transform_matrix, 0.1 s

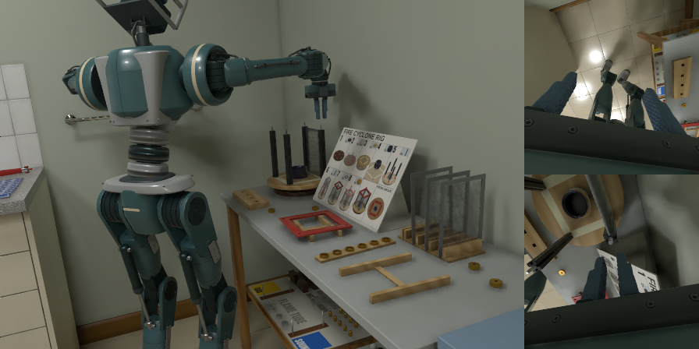R 569 -378 1060, 1 1 -100, 62 -79 0, 16. L 359 266 1166, 0 0 -100, 30 -95 0, 91. Base. Camera -1091 -924 1251, 87 43 -23, 43 -90 -8
right matrix: 0.785 0.619 0.008 0.569 0.619 -0.785 0.006 -0.378 0.010 0.000 -1.000 1.060; gripper: 0.016
left matrix: 0.953 0.302 0.002 0.359 0.302 -0.953 0.003 0.266 0.003 -0.002 -1.000 1.166; gripper: 0.091
base: 0.000 0.000 0.000

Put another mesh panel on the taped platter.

right matrix: 0.854 0.520 -0.001 0.529 0.520 -0.854 0.003 -0.414 0.000 -0.003 -1.000 1.055; gripper: 0.019
left matrix: 0.953 0.302 0.002 0.359 0.302 -0.953 0.003 0.266 0.003 -0.003 -1.000 1.165
